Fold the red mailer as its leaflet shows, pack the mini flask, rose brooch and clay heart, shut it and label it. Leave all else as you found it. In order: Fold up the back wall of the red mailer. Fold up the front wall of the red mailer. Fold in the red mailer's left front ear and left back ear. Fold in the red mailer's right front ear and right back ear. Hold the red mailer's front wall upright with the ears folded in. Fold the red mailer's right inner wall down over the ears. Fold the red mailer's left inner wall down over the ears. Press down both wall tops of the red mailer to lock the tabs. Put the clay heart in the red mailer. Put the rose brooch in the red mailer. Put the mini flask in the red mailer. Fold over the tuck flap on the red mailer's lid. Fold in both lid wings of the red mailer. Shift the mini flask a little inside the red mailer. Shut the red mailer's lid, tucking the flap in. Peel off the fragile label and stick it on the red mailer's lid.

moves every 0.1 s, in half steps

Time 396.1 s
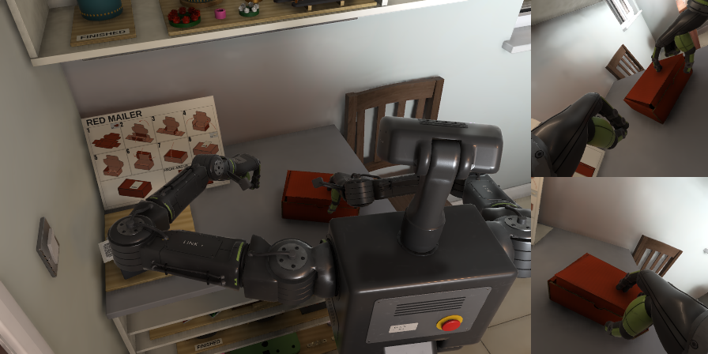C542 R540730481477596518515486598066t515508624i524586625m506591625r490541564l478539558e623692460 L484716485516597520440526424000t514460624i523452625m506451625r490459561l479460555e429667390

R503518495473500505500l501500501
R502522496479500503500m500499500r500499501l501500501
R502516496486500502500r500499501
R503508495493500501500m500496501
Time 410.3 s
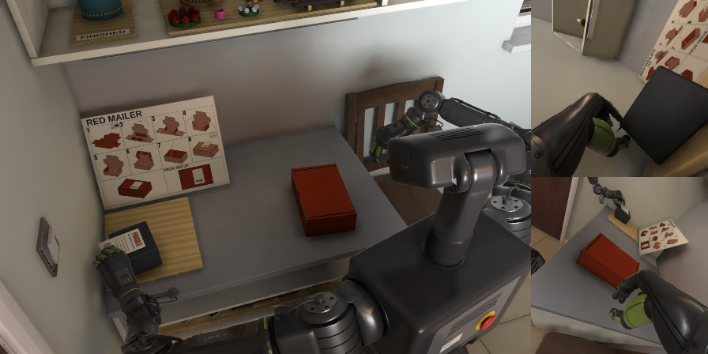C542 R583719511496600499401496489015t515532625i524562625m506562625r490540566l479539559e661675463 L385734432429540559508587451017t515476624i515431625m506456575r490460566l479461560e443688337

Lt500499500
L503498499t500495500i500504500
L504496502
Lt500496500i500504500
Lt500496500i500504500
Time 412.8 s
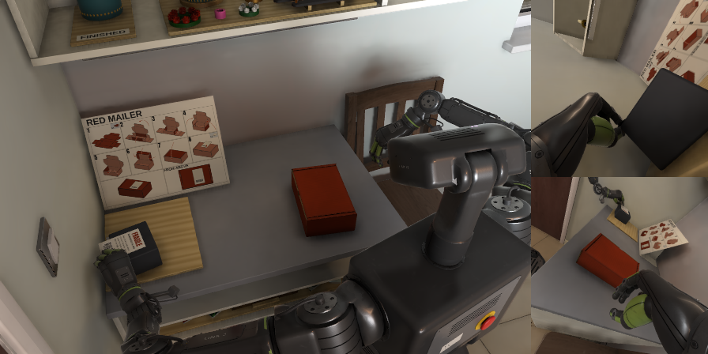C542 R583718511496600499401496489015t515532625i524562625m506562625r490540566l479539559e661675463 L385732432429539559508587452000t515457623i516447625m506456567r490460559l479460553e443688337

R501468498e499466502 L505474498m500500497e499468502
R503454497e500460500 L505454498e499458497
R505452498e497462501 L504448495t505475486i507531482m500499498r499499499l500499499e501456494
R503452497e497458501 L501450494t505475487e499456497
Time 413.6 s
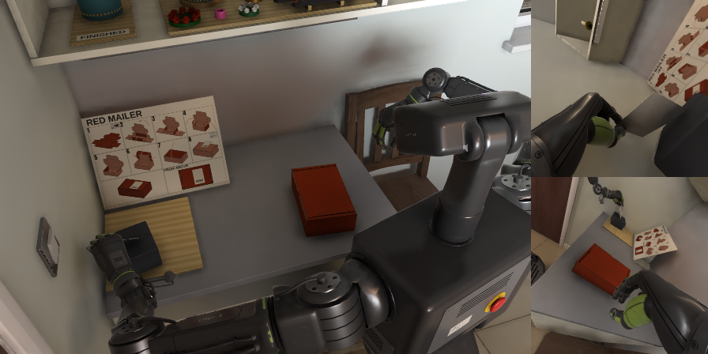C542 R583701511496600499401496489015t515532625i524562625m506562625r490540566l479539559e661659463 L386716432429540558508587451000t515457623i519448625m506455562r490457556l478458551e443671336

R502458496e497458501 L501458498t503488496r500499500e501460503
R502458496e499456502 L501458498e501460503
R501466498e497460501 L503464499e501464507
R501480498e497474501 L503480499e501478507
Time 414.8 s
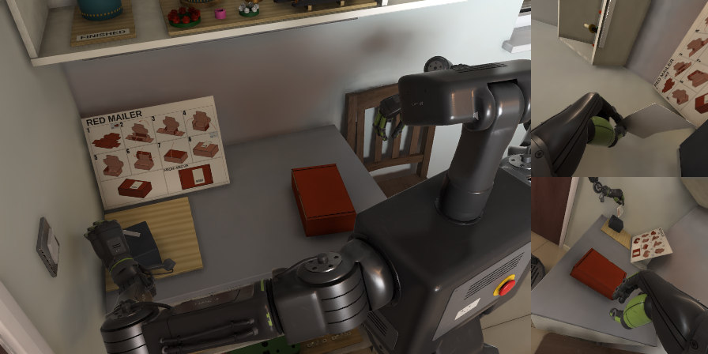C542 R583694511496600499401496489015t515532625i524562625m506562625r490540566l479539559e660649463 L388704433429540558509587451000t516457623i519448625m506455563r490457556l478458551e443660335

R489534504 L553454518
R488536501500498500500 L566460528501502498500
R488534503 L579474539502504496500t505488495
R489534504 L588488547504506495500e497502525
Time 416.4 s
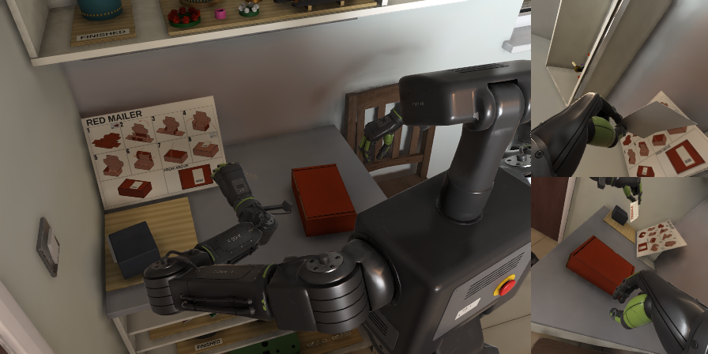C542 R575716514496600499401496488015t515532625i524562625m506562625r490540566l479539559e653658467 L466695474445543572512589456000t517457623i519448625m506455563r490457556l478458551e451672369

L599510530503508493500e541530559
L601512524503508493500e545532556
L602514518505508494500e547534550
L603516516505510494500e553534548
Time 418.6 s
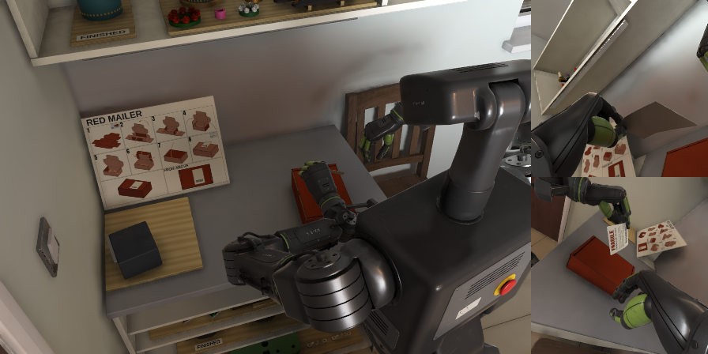C542 R575716514496600499401496488015t515532625i524562625m506562625r490540566l479539559e653658467 L524706486462543582518590461000t517457623i519448625m506455563r490457556l478458551e484690395

L508552506502478501500t507486494i501518492
L508552506502478501500t507487495i501516493
L507548503500482500500i501515493
L504542500500488500500i502514494e552526493
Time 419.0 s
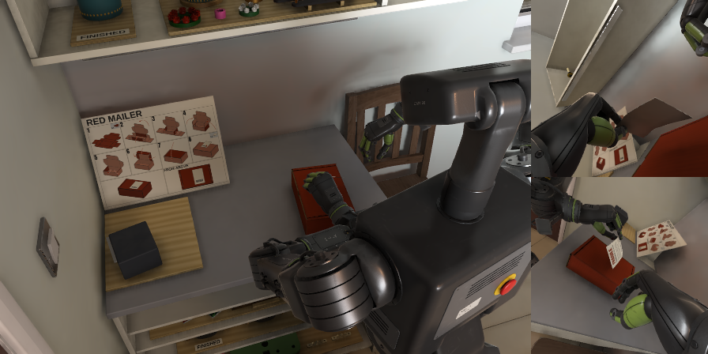C542 R575716514496600499401496488015t515532625i524562625m506562625r490540566l479539559e653658467 L525717488449542575523591465000t517458623i517448625m506455563r490457556l478458551e498697396

L502536496501494498500e539530483
L499532493e527526479
L501524489t504487495
L501516487
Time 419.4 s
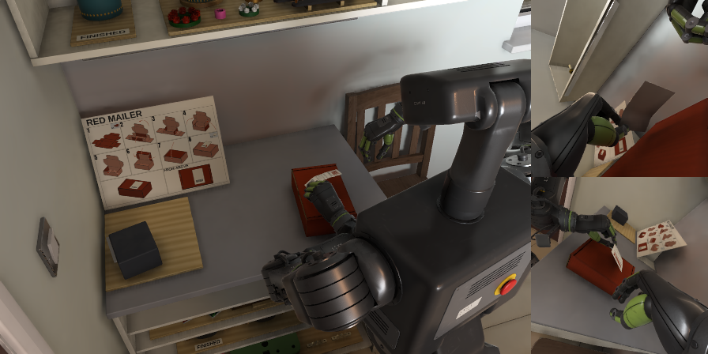C542 R575716514496600499401496488015t515532625i524562625m506562625r490540566l479539559e653657467 L525724487448542574525591466000t521457623i517448625m506455563r490457556l478458551e504702392

L501514487t499488495
L501512489
L500504491
Lt498489496
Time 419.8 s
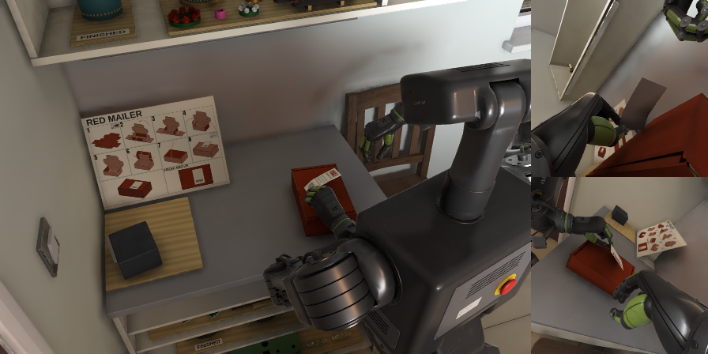C542 R575716514496600499401496488015t515532625i524562625m506562625r490540566l479539559e653658467 L526728485448542574525591466000t522457623i517448625m506455563r490457556l478458551e504703391

L499498497
hold
L499498497499500502500t497488495i503515493
L499496497494504508500e494504493
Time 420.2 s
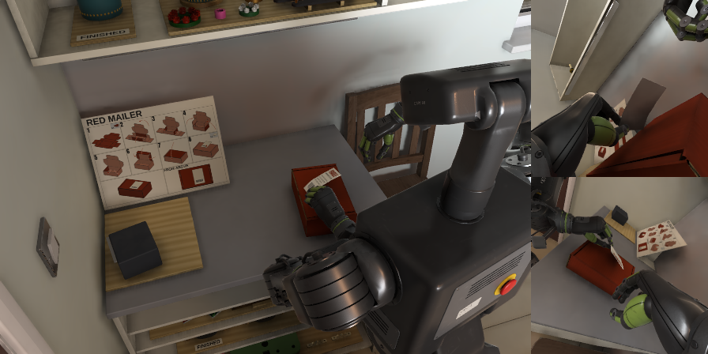C542 R575716514496600499401496488015t515532625i524562625m506562625r490540566l479539559e653658467 L526728485448542574524591466000t521457623i517448625m506455563r490457556l478458551e504703391

L497496497491508514500
L498498495490508517500t496489495e483504490
L497498497489508519500
L497498497490510517500
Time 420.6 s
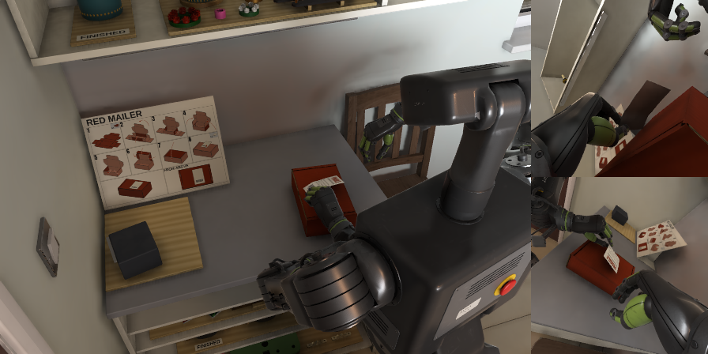C542 R575716514496600499401496488015t515532625i524562625m506562625r490540566l479539559e653658467 L525728485447541574511590457000t521457623i518448625m506455563r490457556l478458551e500704388

L497496497490510517500
L497496497490508517500
L497498497490508517500t495488495
L500498496490510517500
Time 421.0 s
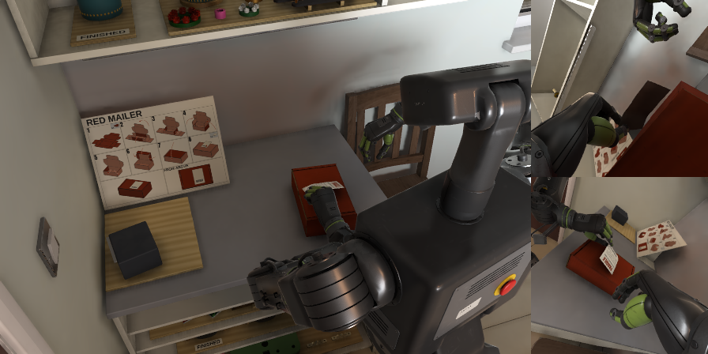C542 R575716514496600499401496488015t515532625i524562625m506562625r490540566l479539559e653658467 L525727484446540574496587450000t521458623i518448625m506455563r490457556l478458551e495703388

L497498497490510517500
hold
L499498497t494489496
L502498496500500500500
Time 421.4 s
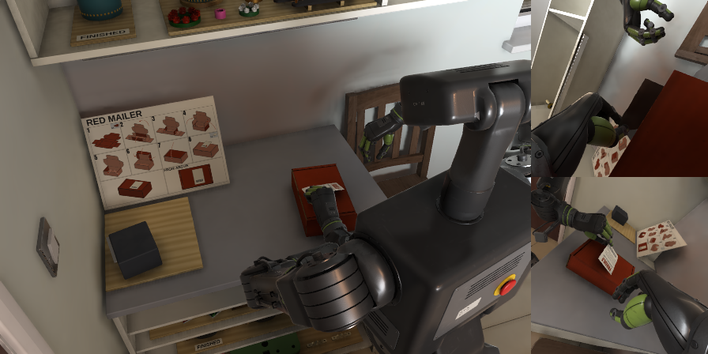C542 R575716514496600499401496488015t515532625i524562625m506562625r490540566l479539559e653658467 L525727484446539575487584447000t521458623i518448625m506455563r490457556l478458551e492701388

hold
R496498494 L499498497
R474500479 L497500497500504500500
R450502461e489498506 L498502495500508500500
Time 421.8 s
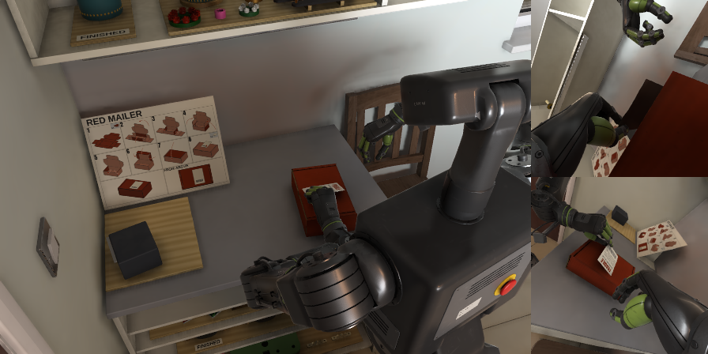C542 R575716513496600499401496488015t515532625i524562625m506562625r490540566l479539559e652658467 L525728484447539575486583447000t520458623i518448625m506455563r490457556l478458551e491701387

R435506450 L499502493500508500500
R428506447 L498502495502508501500
R426506446 Lt494488495i502516493
R429506448
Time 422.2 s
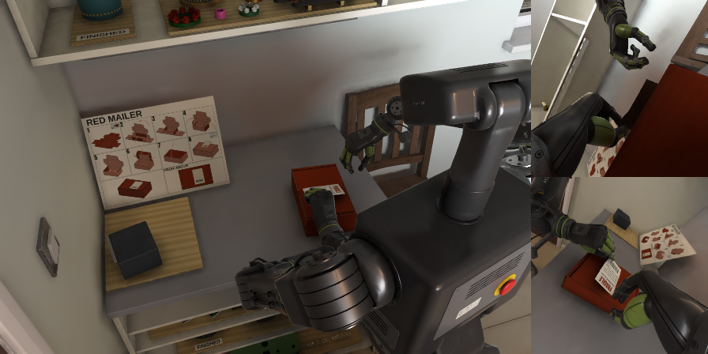C542 R560718503497600499401497488015t515532625i524562625m506562625r490540566l479539559e647659469 L525729484451539578483583448000t520458623i518448625m506455563r490457556l478458551e489701386

R437506451
R447504458e471502511
R468500474
hold
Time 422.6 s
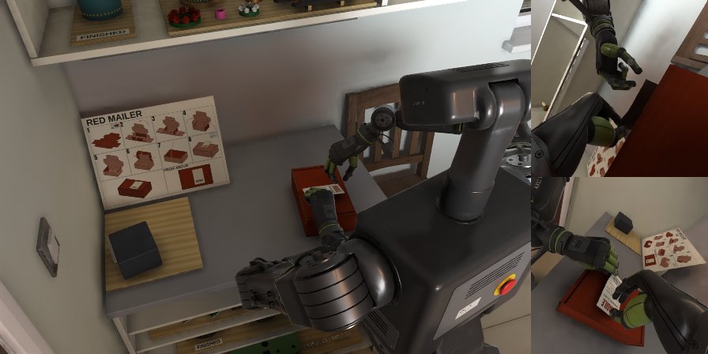C542 R547719493497600499401497488015t515532625i524562625m506562625r490540566l479539559e641660471 L525729484451539578483584448000t519458623i517448625m506455563r490457556l478458551e489701387

hold
L502498496t494488495
hold
R499498497
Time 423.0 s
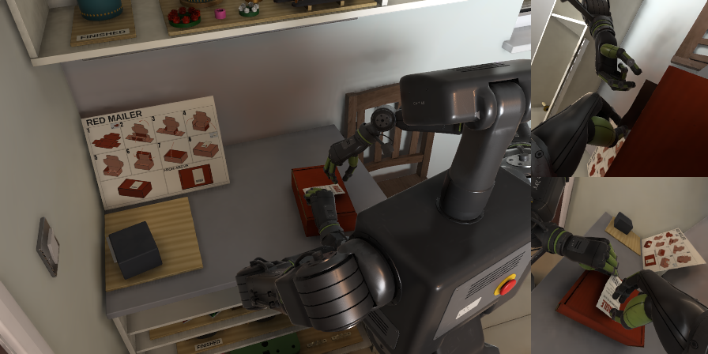C542 R547719493496600499401496488015t515532625i524562625m506562625r490540566l479539559e641660471 L525729484451539578483584448000t519458623i517448625m506455563r490457556l478458551e489701387

hold
R497500497
Lt493489495
hold
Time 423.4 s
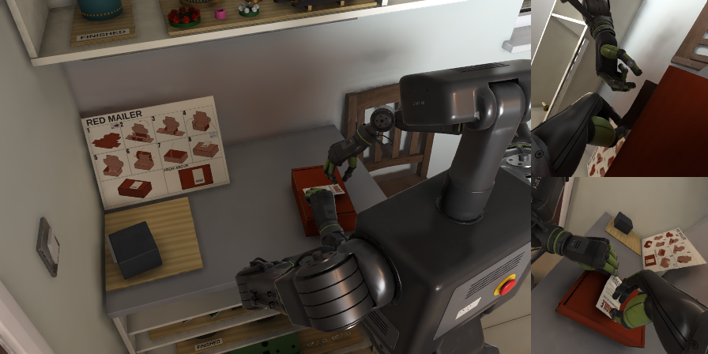C542 R546720493496600499401496488015t515532625i524562625m506562625r490540566l479539559e641660471 L525729484451539578483584448000t518458623i517448625m506455563r490457556l478458551e489701386

hold
R497512497 L501498498
R494528495 L503498499
R494534493 Lt502488496
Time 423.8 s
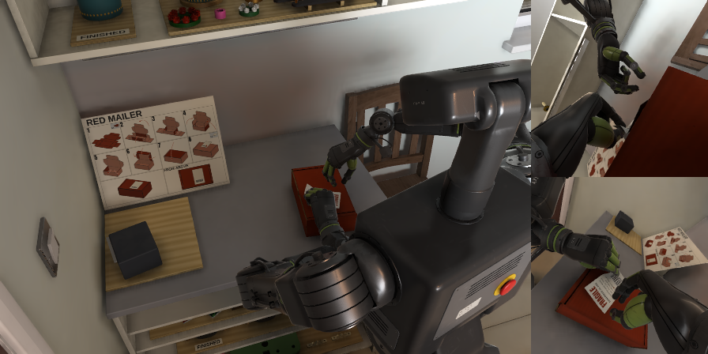C542 R546723493497600499401496488015t515532625i524562625m506562625r490540566l479539559e640662471 L525729484451539578483584448000t509457622i517451624m506455563r490457556l478458551e490701387

R495530496 Lt506488496
R495526496 Lt508488496i502511495
R497520497
R499518497
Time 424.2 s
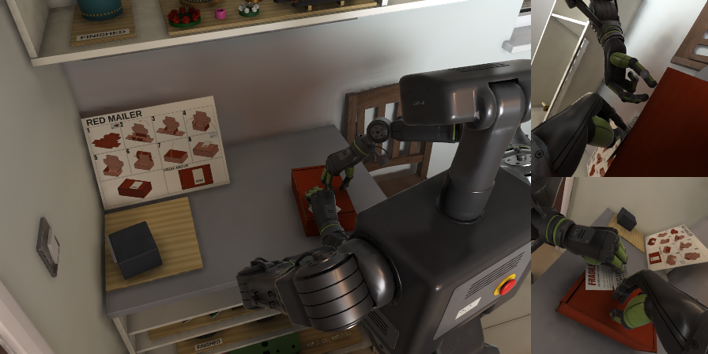C542 R545729492496600499401496488015t515532625i524562625m506562625r490540566l479539559e639665471 L526729484451539578483584448000t508456622i518453623m506455563r490457556l478458551e490701387

R501516498
R499516497
R500518496
hold
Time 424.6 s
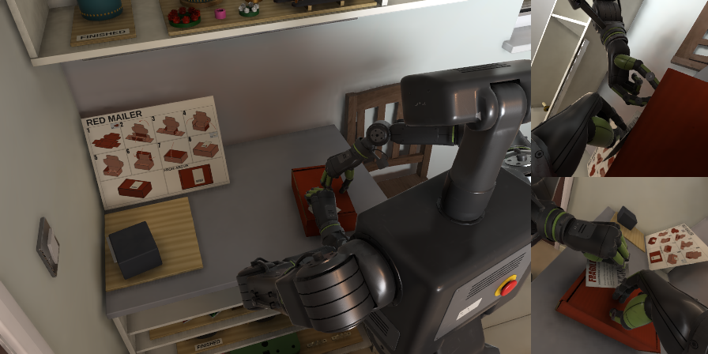C542 R545731492496600500401496488015t516531625i524562625m506562625r490540566l479539559e638666471 L526728484451539578483584448000t508456622i518454623m506455563r490457556l478458551e490701387

R502518496
Rt499500500
hold
hold
Rt498500500
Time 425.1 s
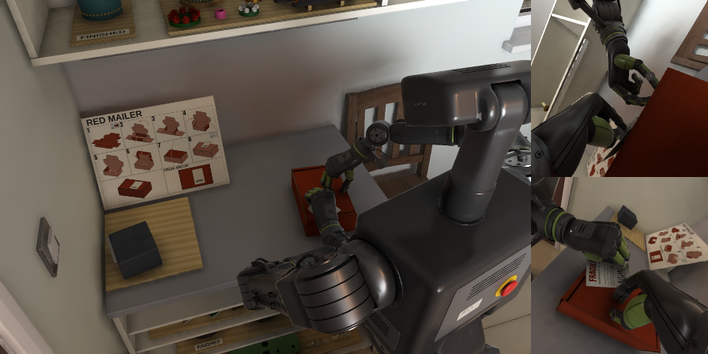C542 R545732493497600500401497489015t516532624i524562625m506562625r490540566l479539559e638666471 L526729484451539578483584448000t508456622i518454623m506455563r490457556l478458551e490701387

R503506495
R504482495
R518460504t498500500
R538448513t500499500e537470495
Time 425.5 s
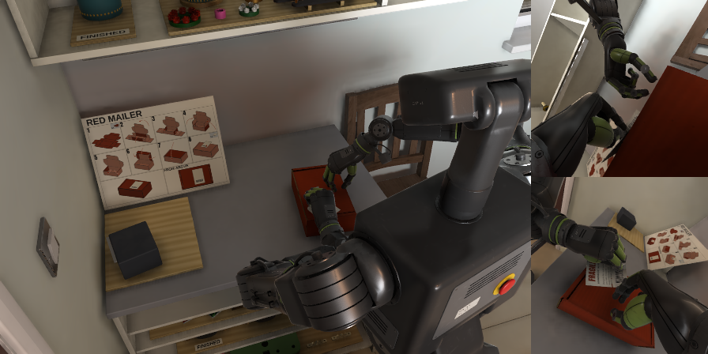C542 R547728493497600499401497488015t514532624i524562625m506562625r490540566l479539559e640664470 L525729484451539578483583448000t508456622i518454623m506455563r490457556l478458551e490701387

R561456519t501500500e546470490 L503488495503500493500
R577470529 L505476498507500481500
R583480534 L506468501510500474500
R584482537 L506466501513500473500
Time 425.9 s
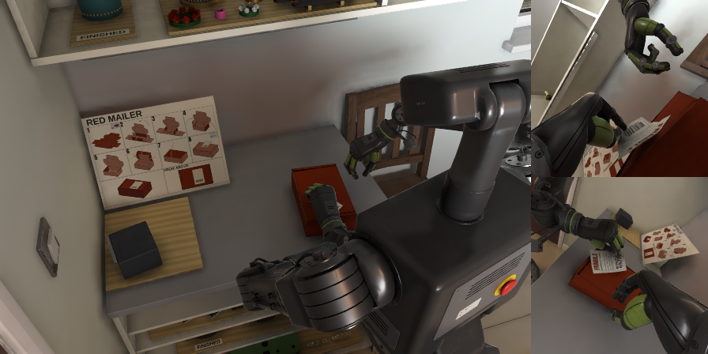C542 R565721501496600499401496488015t515532624i524562625m506562625r490540566l479539559e651659467 L527724484457541580496588452000t508456622i518454623m506455563r490457556l478458551e490701386

R575482532 L504464502513498471500e504498506
R561486526 L502462501514498469500e502496505
R541490517 L498458499514500469500
R517494506 L497456497514500469500
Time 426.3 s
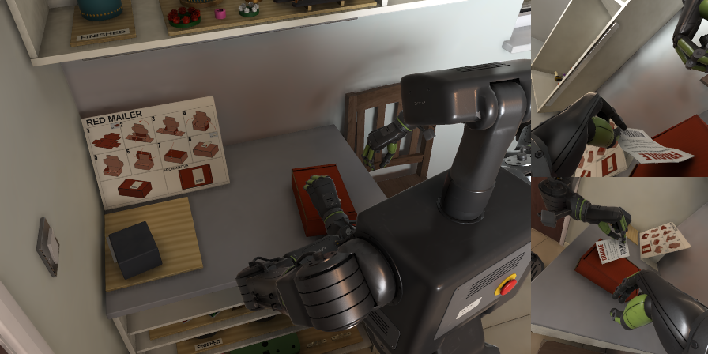C542 R577718506496600499401496488015t515532624i524562625m506562625r490540566l479539559e658657464 L528716485466542584517591461000t508456622i518454623m506455563r490457556l478458551e490701387

L497458497514498469500
L497458497512498470500
L499456497512500470500
L496456498513500471500
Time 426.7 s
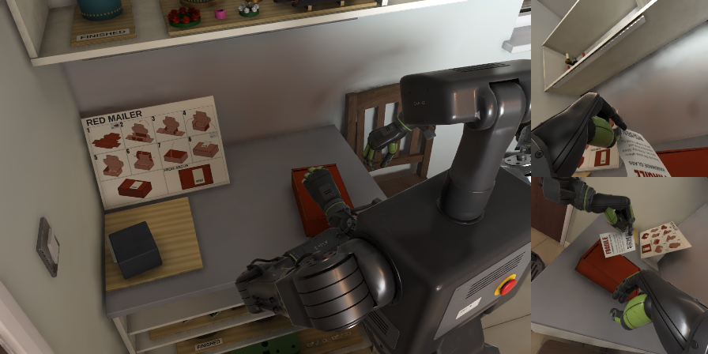C542 R577718506496600499401496488015t515532624i524562625m506562625r490540566l479539559e658657464 L528706485476541588538587470000t508456622i518454623m506455563r490457556l478458551e490702386

L496468498511498476500e502498505
L499484497
L501494498503500499500
hold
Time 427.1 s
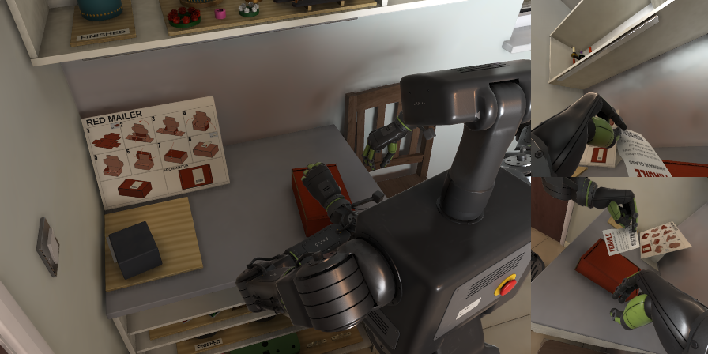C542 R577718506496600499401496488015t515532624i524562625m506562625r490540566l479539559e658657464 L528703485478540589545585473000t508456622i518454623m506455563r490457556l478458551e490701386

hold
R496512474499494506500
R493528448498488514500
R492536437496484518500
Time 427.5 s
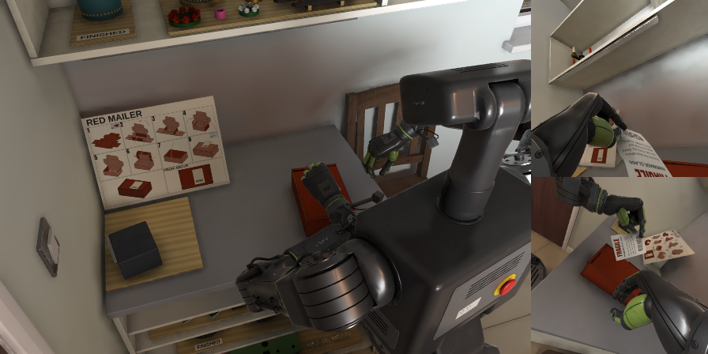C542 R576723499490599498402489482015t515532624i524562625m506562625r490540566l479539559e660658462 L528704486478539589545585473000t508456622i518454623m506455563r490457556l478458551e490701386

R491538434495482520500 L497498497499500497500
R492540432494482522500 L486498498497496492500
R491540434494482522500 L474498499495492487500
R486540434493484519500 L469498501494490484500
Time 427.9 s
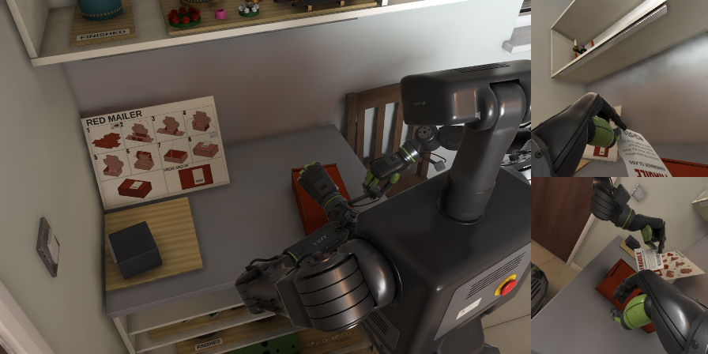C542 R573732485475596491408473470015t515532624i524562625m506562625r490540566l479539559e663664458 L524704486478544587552581473000t508456622i518454623m506455563r490457556l478458551e490702386

R481538441494486517500e497524492 L469498501495490482500
R475532458497490512500 L470498499495492482500
R467524476499494506500 L470496499495492482500
R460516482 L469498501495490482500
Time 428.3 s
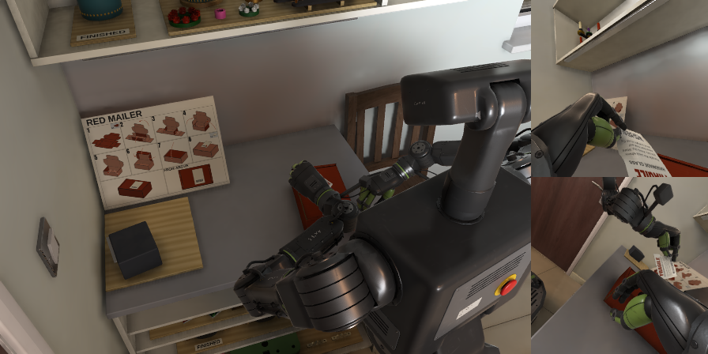C542 R567739477468594487413465465015t515532624i524562625m506562625r490540566l479539559e660669458 L517704486478550584564572474000t508456622i518454623m506455563r490457556l478458551e489702385

R460510482 L469498501494490484500
R462504478 L471496500494492484500
R463500474 L470496499495492482500
R462498473 L470498499495490482500e496494505
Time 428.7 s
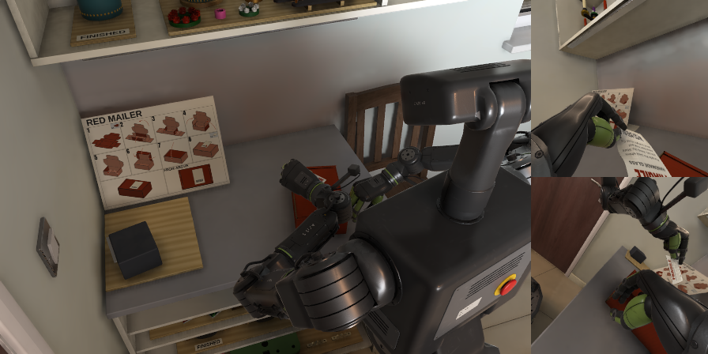C542 R559740473468594487413466465015t515532624i524562625m506562625r490540566l479539559e656673459 L512704487480556580574563475000t508456622i518454623m506455563r490457556l478458551e489702384

R461498475m500500501 L469498501495490482500
R461496475 L469496501494490484500
R462496478m500501501e476502513 L470498499494492484500
R459498479 L483498499496496489500
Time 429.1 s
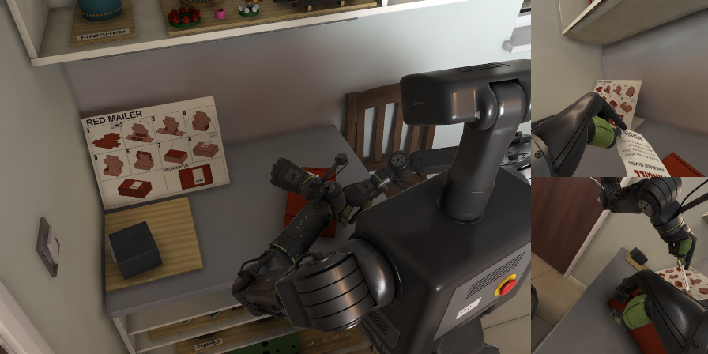C542 R550740468468594487413466465014t515532624i524562625m506561625r490540566l479539559e651674461 L504704487482563576583551478000t508456622i518454623m506455563r490457556l478458551e488701385

R458498481
R457498483 L499496497
R458496485
R458498485
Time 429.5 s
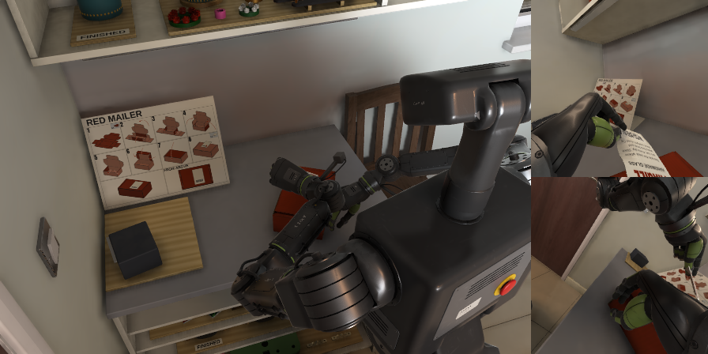C542 R542740465468594487413466465015t515532624i524562625m506561626r490540566l479539559e645676464 L504704487482563576584550478000t508456622i518454623m506455563r490457556l478458551e488701385

R462498487
R476498491
hold
Rm500501500
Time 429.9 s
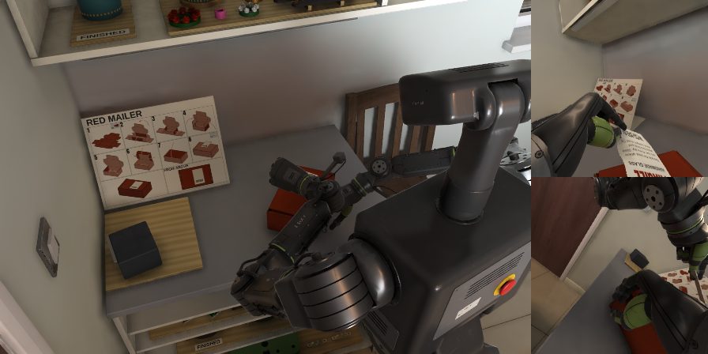C542 R536740463468594487413466465015t515532624i524562625m506562626r490540566l479539559e640677465 L504704487482563576583550478000t508456622i518454623m506455563r490457556l478458551e488701385

R501498498
R503496497
R520486496
R539476496499504497500m500499500
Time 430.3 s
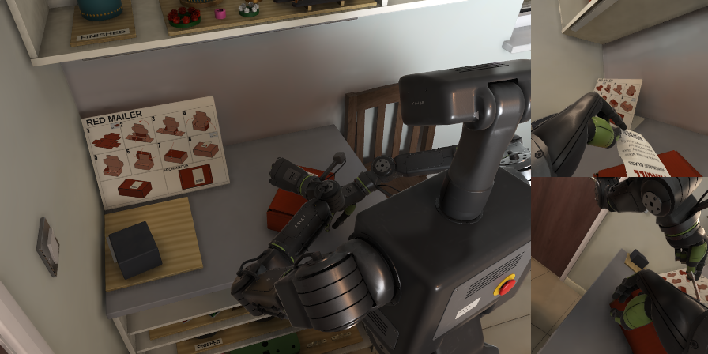C542 R539738463468594487413466465015t515532624i524562625m506563626r490540566l479539559e642676465 L504704488482563576583550478000t508456622i518454623m506455563r490457556l478458551e488701385

R541470506494514493500e538464500
R533468520489522491500e528458506 L502500496
R519470531488528488500e516462508 L501514498503500497500
R510474531487530485500e507470508 L502528501507500494500
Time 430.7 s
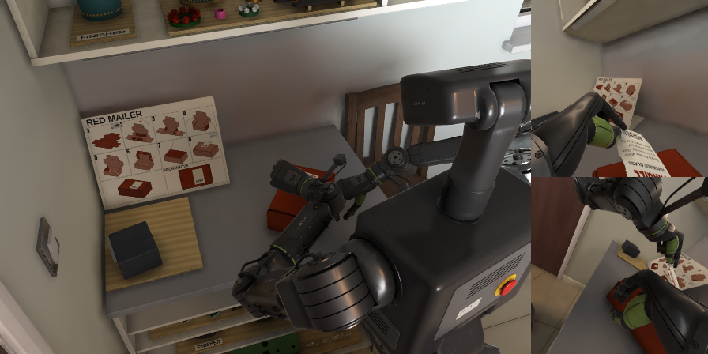C542 R546733467473595486406470481015t515532624i524562625m506562626r490540566l479539559e649668465 L505706488483562576584550478000t508456622i518454623m506455563r490457556l478458551e488702384

R507474532486530487500e505468509 L504532502509500495500
R509476533486528487500 L505532503509500495500
R509476533489528486500 L505532503509500495500
R509476533487530485500 L506532501509500495500
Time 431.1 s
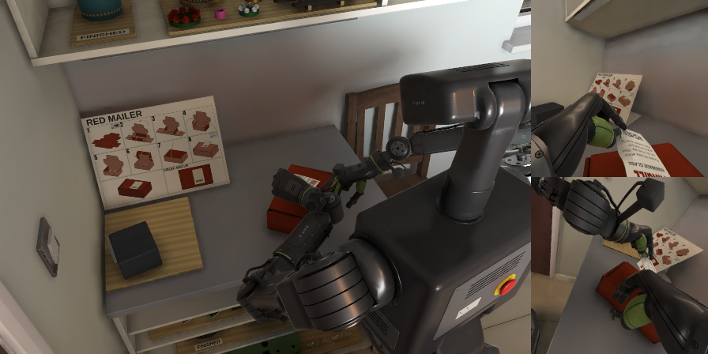C542 R548728476480596481402481508015t515532624i524562625m506562626r490540566l479539559e650661467 L506714489485557581586548482000t508456622i518454623m506455563r490457556l478458551e491704383

R507476532486530487500 L504530500509500495500
R506476534487530485500 L504530500506500496500
R505476537487528485500 L503526499506500496500
R499476546488528488500 L501524498506500496500
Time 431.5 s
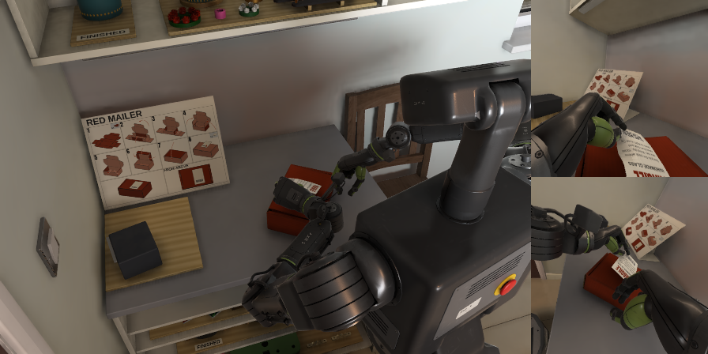C542 R550723485485595474405493531015t515532624i524562625m506562626r490540566l479539559e650655469 L507721490487554583587546484000t508456622i518454623m506455563r490457556l478458551e494706381

R487480551492520490500 L499522497e502500501
R476484553496512494500 L499516497504500500500
R471488548499506497500e459500517 L497514497505500498500
R474492541e463500514 L500516496
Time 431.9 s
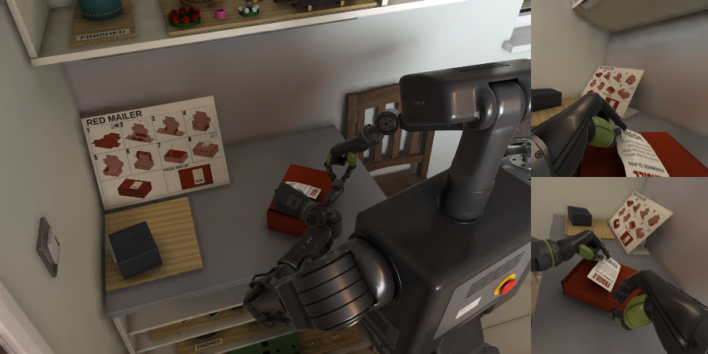C542 R545720496486595472408498539015t515532624i524562625m506562626r490540566l479539559e643654472 L507725490488551585588545485000t508456622i518454623m506455563r490457556l478458551e494707381

R485494524 L500516496503500499500
L502514496
L502508496503500499500
L499500497
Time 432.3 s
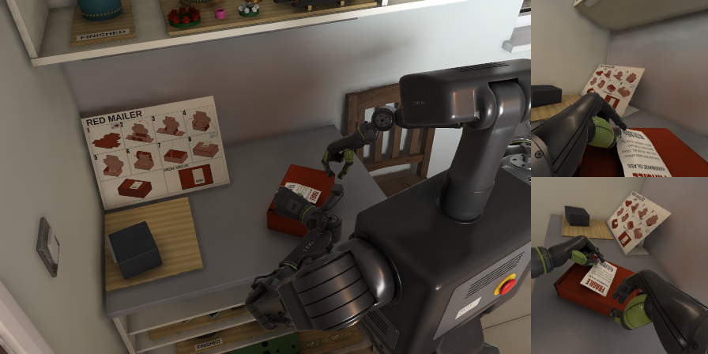C542 R544720498486595473408498539015t515532624i524562625m506562626r490540566l479539559e640654473 L507728489488550586588545486000t508456622i518454623m506455563r490457556l478458551e495707380

R499498497500500500500
hold
hold
hold
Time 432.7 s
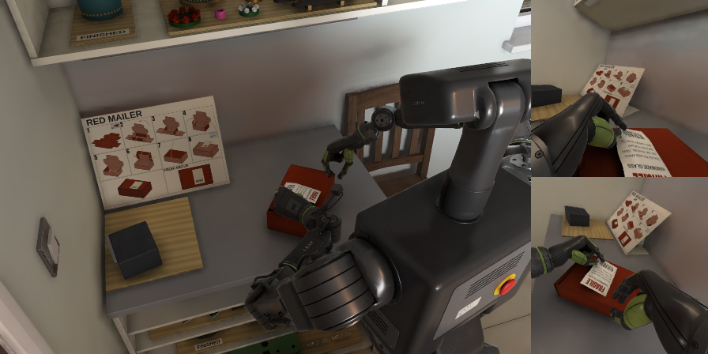C542 R544720499486595472408498539015t515532624i524562625m506562626r490540566l479539559e640654473 L507728489488550586588545486000t508456622i518454623m506455563r490457556l478458551e495707380

R480504491 L500498496
R460512486 L500500496
R450518484 L498502495500498500500
R448518485 L497504497
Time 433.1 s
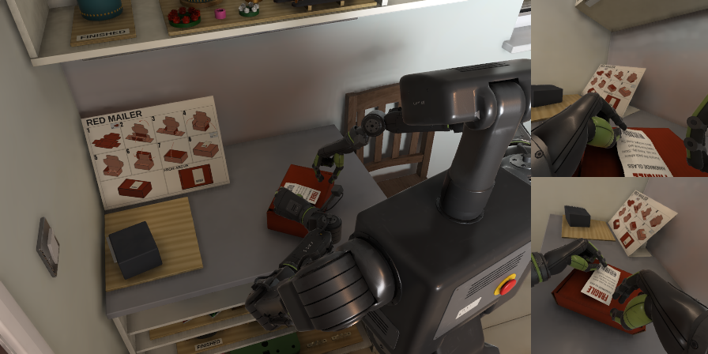C542 R535723496486595472408498539015t515532624i524562625m506562626r490540566l479539559e634656474 L507729489487550586588545487000t508456622i518454623m506455563r490457556l478458551e495708380

R450518484
R455518484e455510506 L502498496
R468518488e468510503
R484518492e479508502
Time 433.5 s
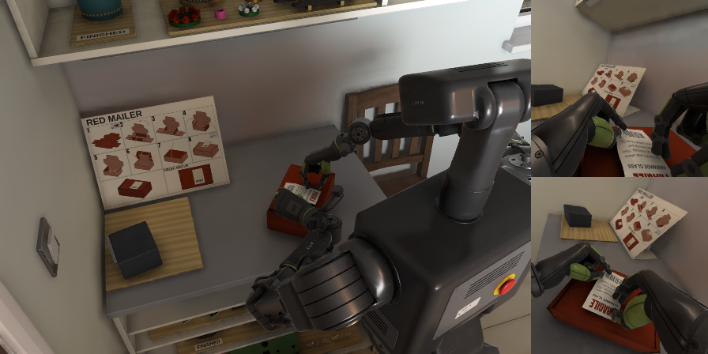C542 R527728494486595472408498539015t515532624i524562625m506562626r490540566l479539559e625658476 L507729489487550586588545487000t508456622i518454623m506455563r490457556l478458551e496708380

R495520496
R497516497
R498516495
R500516496m500501500
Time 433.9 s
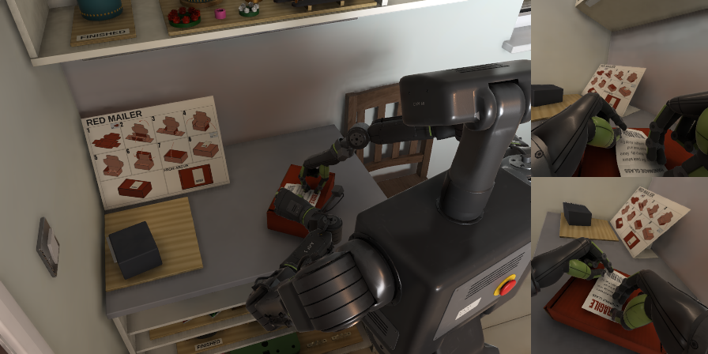C542 R526731494485595473408497539014t515532624i524562625m506560624r490540566l479539559e624660475 L507729489487550586588545487000t508456622i519454623m506455563r490457556l478458551e496708380

R503516495m500503501
Rm500504502
Rm500505503
hold
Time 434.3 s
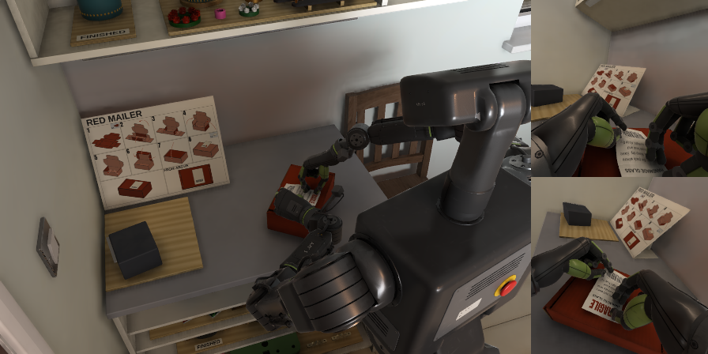C542 R526731494485595473408497539013t515532624i524562625m506559623r490540566l479539559e623660475 L507729489487550586588545487000t508456622i519454623m506455563r490457556l478458551e496708380

Rm500506504 Lt508489496i501509496
L496496498t508495498i500503498m500501502r500501502l500501501
Rm500507505 L494496499t507506501i498491501m500502507r500502505l501501503
Rm500508505 L492496498t506514502i496483502m500500508r500504507l501502507
